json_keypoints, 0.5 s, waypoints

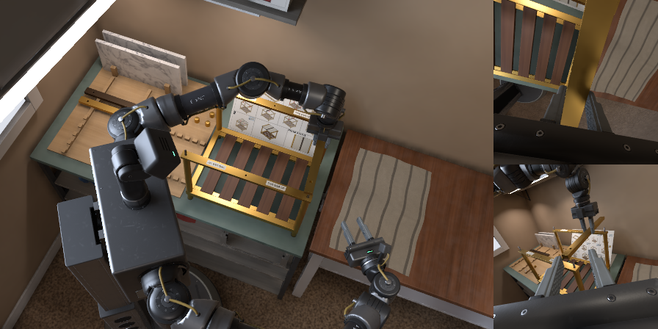R 627 -150 525, 1 99 -14, 100 -1 -1, 40. L 682 189 425, 3 -4 -100, 83 -56 5, 30. Base. Camera 97 -563 1849, 19 45 -87, 95 -30 5
{"right": {"points": [625.6, -268.5, 541.7, 597.0, -149.4, 525.4, 656.5, -150.0, 525.0]}, "left": {"points": [678.3, 193.4, 544.7, 703.1, 175.3, 426.1, 661.8, 202.9, 423.7]}, "base": [0.0, 0.0, 0.000]}

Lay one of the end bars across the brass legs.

{"right": {"points": [625.1, -269.4, 541.9, 596.4, -150.2, 525.7, 656.0, -150.8, 525.3]}, "left": {"points": [686.5, 166.6, 527.3, 694.8, 160.0, 407.4, 678.9, 172.1, 407.3]}}
